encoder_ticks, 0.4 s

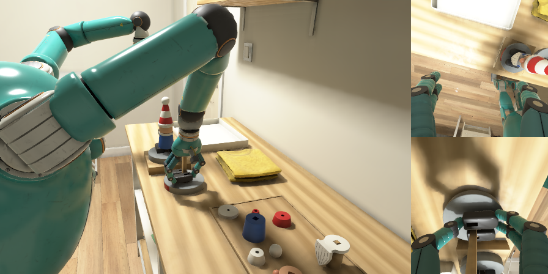R joints 138 34 -126 107 -59 30 82, 426 22 50, 2 23 -97, -99 13 1, 52, tips 0 -34 145, 12 34 147, -12 35 146. L joints 112 97 -72 105 -70 102 -54, 432 376 262, 0 0 -100, 0 -100 0, 126, tips 0 75 145, 12 -74 147, -12 -74 147. Torso joints 435. Base. Camera 43 -727 499, 49 80 -35, 86 -51 3
3621,2439,618,3270,1379,2389,2978,52,0,-34,145,12,34,147,-12,35,146,3321,3152,1230,3237,1256,3203,1429,126,0,75,145,12,-74,147,-12,-74,147,435,0,0,2048

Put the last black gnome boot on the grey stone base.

3614,2430,610,3267,1371,2376,2984,37,0,-18,141,12,22,144,-12,22,144,3321,3152,1230,3237,1256,3203,1429,126,0,75,145,12,-74,147,-12,-74,147,435,0,0,2048
